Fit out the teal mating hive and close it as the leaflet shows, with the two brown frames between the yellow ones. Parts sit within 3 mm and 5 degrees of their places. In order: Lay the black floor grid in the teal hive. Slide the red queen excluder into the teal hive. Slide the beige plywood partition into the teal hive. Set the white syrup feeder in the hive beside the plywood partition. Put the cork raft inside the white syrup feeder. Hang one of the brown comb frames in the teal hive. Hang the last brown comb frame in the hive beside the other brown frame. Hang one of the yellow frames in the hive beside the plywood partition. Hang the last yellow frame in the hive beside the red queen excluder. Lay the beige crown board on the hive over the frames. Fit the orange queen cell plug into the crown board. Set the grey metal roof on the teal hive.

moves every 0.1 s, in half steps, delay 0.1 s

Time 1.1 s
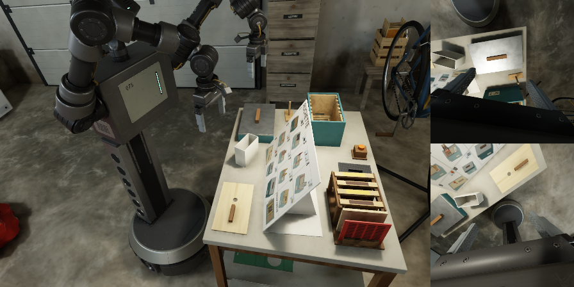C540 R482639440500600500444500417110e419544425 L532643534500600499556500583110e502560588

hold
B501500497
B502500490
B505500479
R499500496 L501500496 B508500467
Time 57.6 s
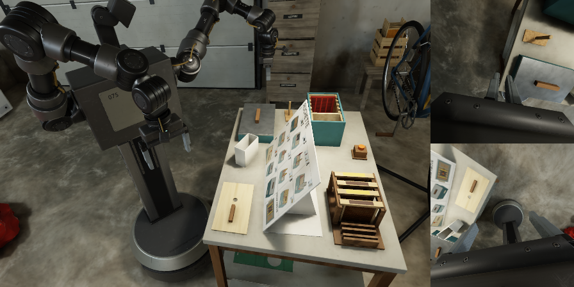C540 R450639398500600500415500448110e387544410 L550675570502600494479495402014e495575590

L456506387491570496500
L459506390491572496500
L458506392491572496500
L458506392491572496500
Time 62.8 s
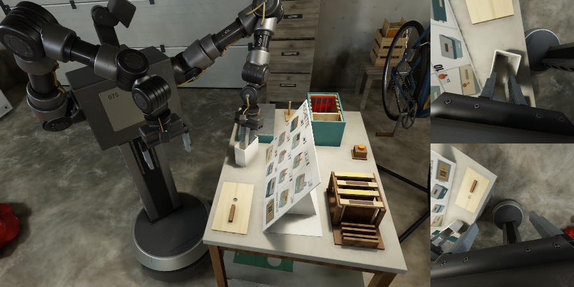C540 R450639398500600500415500448110e387544410 L512691469485597480422500562026e540574516

L504454502500492500500
L512430503500484500500e460444541
L524412504500476500500e446430557
L539400506500470500500e445442581
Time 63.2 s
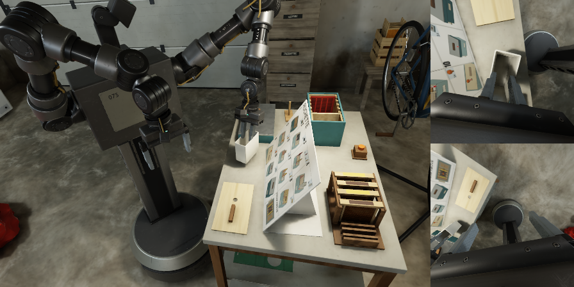C540 R450639398500600500415500448110e387544410 L513684469486597480419500559026e536568521

L549398508500466500500e451464592
L557400510500462500500e451468586
L557406510500458500500e457478573
L554412511502458501500e464486561
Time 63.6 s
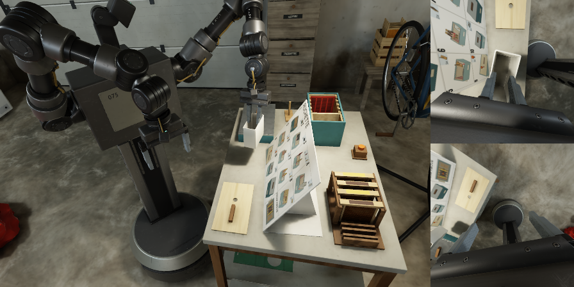C540 R450639398500600500415500448110e387544410 L521665471490597477408500540026e525559538

L549414508502458501500e465488550
L549416508501460498500e471492540
L547420508501458498500e475492531
L547422508500458500500e480492522
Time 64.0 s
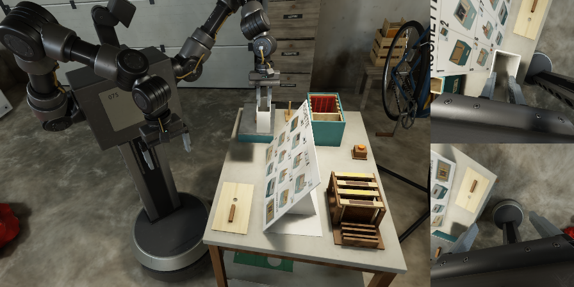C540 R450639398500600500415500448110e387544410 L531648473496597476401500513026e518556548

L549426508500458500500e485494513
L551426509501460498500e486490507
L552434510501460498500e491492500
L556440512501460498500e496494494
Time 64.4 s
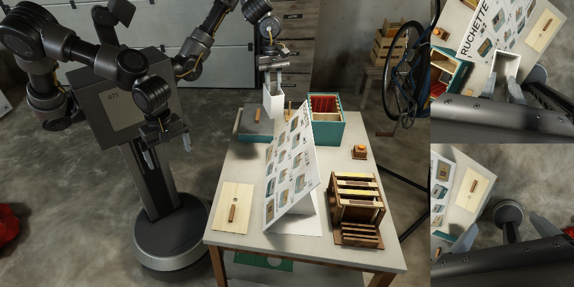C540 R450639398500600500415500448110e387544410 L541633475503597475401500485026e515555552

L559450511500460500500e499494488
L562458512500458500500e497488481
L566468514500458500500e503492477
L568476515501458498500e516504479
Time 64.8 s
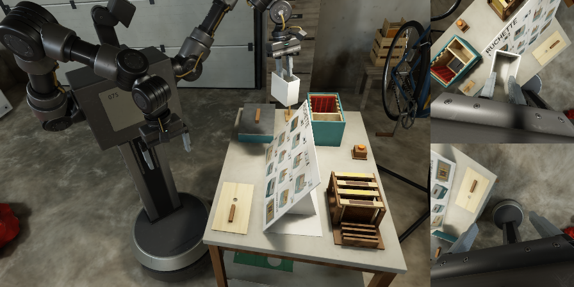C540 R450639398500600500415500448110e387544410 L552623477509597477409499459026e514553550

L572486516501460498500e521508477
L576494516501460498500
L578506517500460500500
L577514519500458500500
